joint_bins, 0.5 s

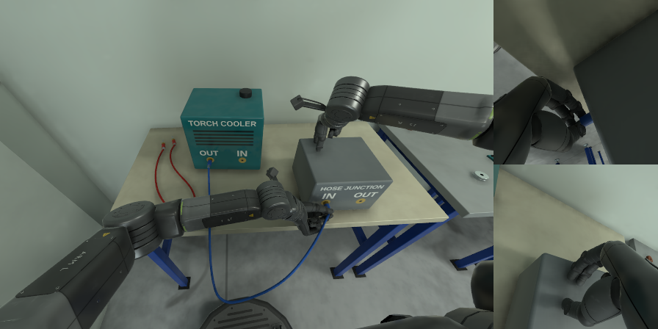R joints 107 57 -109 107 -117 77 -101, 499 -312 165, -5 -2 -100, 90 -43 -4, 25, tips 15 27 124, 24 67 125, 6 67 125, -10 40 66, -21 40 59. L joints 58 -2 -87 89 -121 46 -3, 316 -293 58, -2 -99 -10, -1 -10 99, 0, tips 14 -41 124, 24 -61 126, 5 -50 123, -10 -42 56, -22 -42 51. Torso joints 329. Base. Head -9 46. Camera 69 -13 562, 68 -11 -72, -15 -99 0

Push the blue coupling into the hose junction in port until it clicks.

129 130 128 132 127 130 130 88 128 128 128 128 129 128 128 128 128 128 128 128 128 128 128 124 131 126 143 113 133 143 0 128 128 128 128 128 128 128 128 128 128 128 128 128 128 128 128 128 128 128 128 128
